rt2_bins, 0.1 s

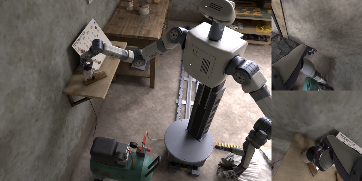R 527 -639 219, 2 -4 -100, 41 -91 4, 3, tips 17 33 107, 19 57 110, 7 45 63, -10 43 56, -22 42 51. L 492 411 352, 61 -64 -47, -45 -76 46, 96, tips 15 12 123, 21 -106 124, 4 -106 125, -13 -107 122, -28 -104 102. Base. Camera 984 483 1215, -42 -53 -74, -76 65 -3

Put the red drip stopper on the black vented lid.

0 128 128 128 128 128 128 227 128 125 128 128 132 127 128 128 129 128 128 128 128 128 128 128 128 128 128 128 128 0 128 128 128 128 128 128 128 128 128 128 128 128 128 128 128 128 128 128
